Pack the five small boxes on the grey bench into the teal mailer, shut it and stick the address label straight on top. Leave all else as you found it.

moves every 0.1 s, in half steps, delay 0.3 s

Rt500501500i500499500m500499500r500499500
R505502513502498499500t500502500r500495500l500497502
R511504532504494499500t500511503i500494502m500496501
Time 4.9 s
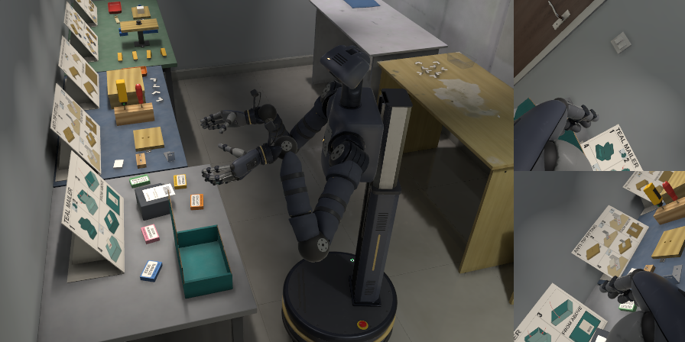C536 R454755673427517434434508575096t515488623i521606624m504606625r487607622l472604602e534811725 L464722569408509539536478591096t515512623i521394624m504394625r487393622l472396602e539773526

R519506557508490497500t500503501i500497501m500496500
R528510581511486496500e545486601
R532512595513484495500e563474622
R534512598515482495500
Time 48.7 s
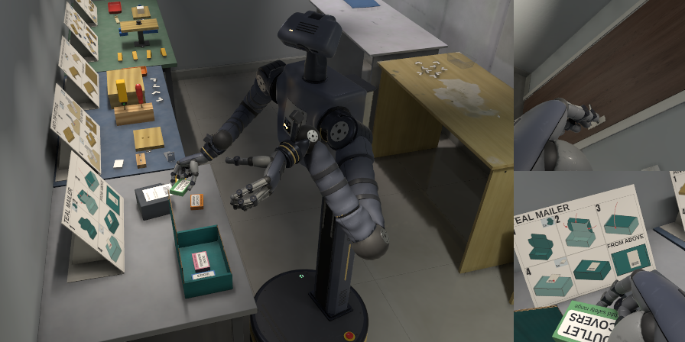C536 R432783607481568429403500526030t515516625i516577626m506545562r490543556l478541551e489762711 L482679486401509488486478597096t515512623i521394624m504394625r487393622l472396602e568730486

R526540409498476501500
R526542409499476498500
R526542409499476498500e481520437
R526542409498476501500e479516438
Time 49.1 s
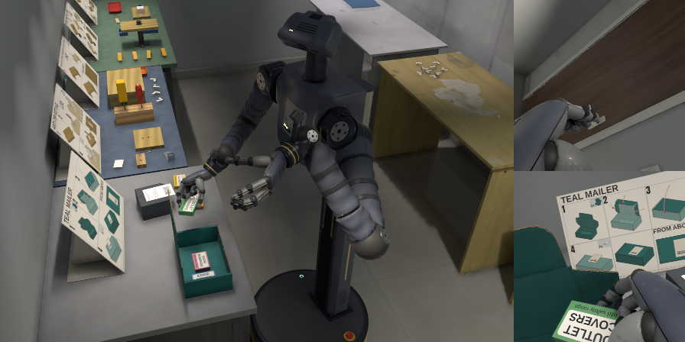C536 R439791586494567426400500507030t515516625i516577626m506545562r490543556l478541551e487770697 L482679486401509488486478597096t515512623i521394624m504394625r487393622l472396602e568730486

R526542411498476501500e482514436
R525542413498478501500e484510434
R523538418500480500500
R517530437500484500500
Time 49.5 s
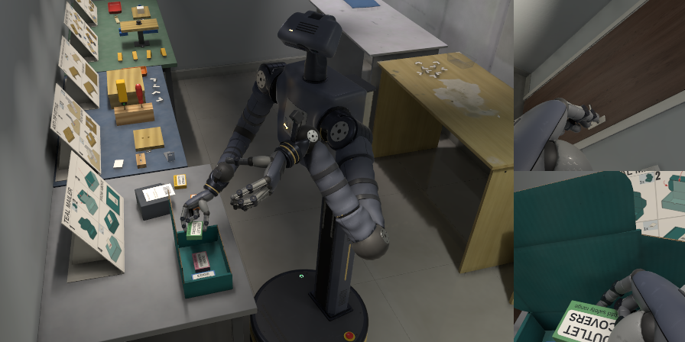C536 R445799568507566425400500491030t515516625i516577626m506545562r490543556l478541551e483774683 L482679486401509488486478597096t515512623i521394624m504394625r487393622l472396602e568730485

R511520458500490500500
R504510482
R501502496499498498500
hold
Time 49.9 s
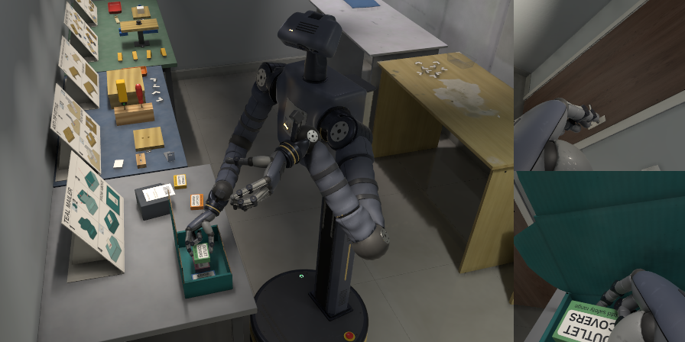C536 R449806552517566427403499477030t515516625i516577626m506545562r490543556l478541551e480775671 L482679485401509488486478597096t515512623i521394624m504394625r487393622l472396602e568730486

R501502502500500500500
hold
R500500500
hold
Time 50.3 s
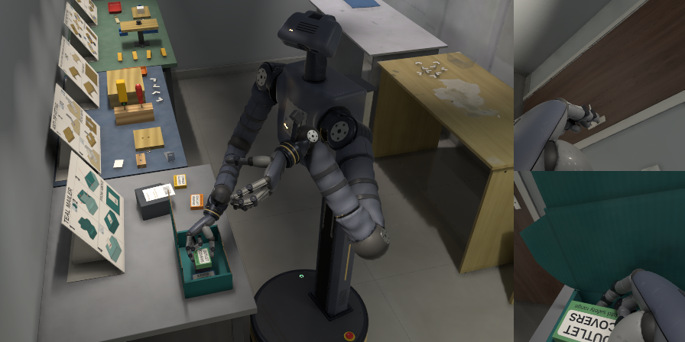C536 R450806550518566427403500476030t515516625i516577626m506545562r490543556l478541551e480775671 L482679486401509488486478597096t515512623i521394624m504394625r487393622l472396602e568730486

hold
R499512498503500501500
R500528494504498501500
R502544489506498500500
R504550488507498502500
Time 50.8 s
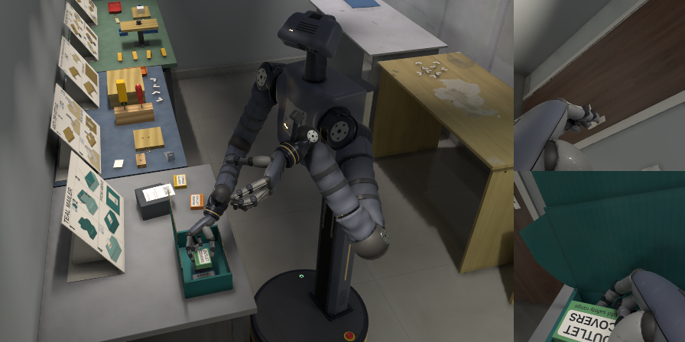C536 R450808550518566427403499476030t515516625i516577626m506545562r490543556l478541551e480775670 L482679486401509488486478597096t515512623i521394624m504394625r487393622l472396602e568730486

R503548490505498502500e504504482
R502540493504498501500t502519497i501483497
R501532497503500501500
R501526497t502515498i501487498
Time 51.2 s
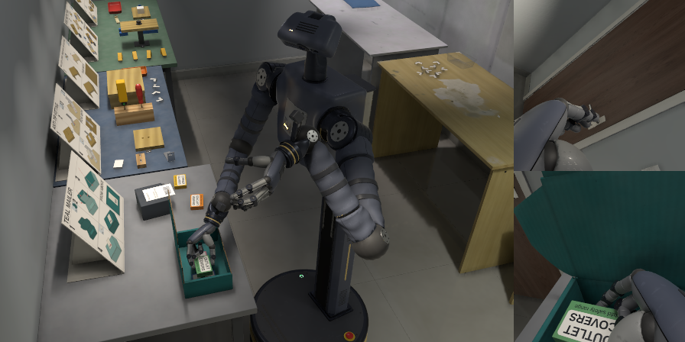C536 R451818548518570431403500474030t515516625i516577626m506545562r490543556l478541551e482776666 L482679486401509488486478597096t515512623i521394624m504394625r487393622l472396602e568730486

Rt500505500i500496500
R500504500t500499500i501501500
Rt500498500i501502500
Rt500497500i501503500
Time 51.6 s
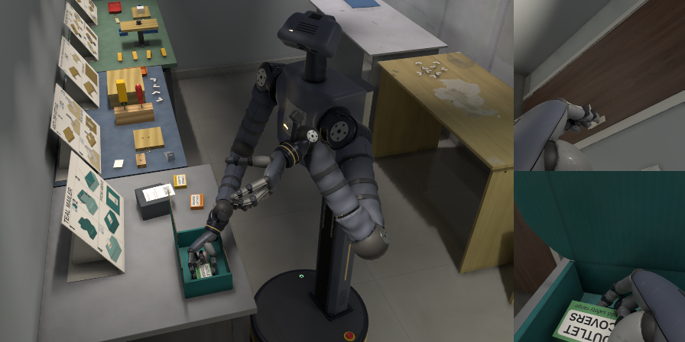C536 R451824547518571431403500474030t516516625i515577626m506545562r490543556l478541551e483777664 L482679486401509488486478597096t515512623i521394624m504394625r487393622l472396602e568730486

Rt500496500i500504500
Rt499495500i499505500m500499505r500499502l500500503
Rm500498507r500498506l500499503
Rm500499506r500499504l501498506
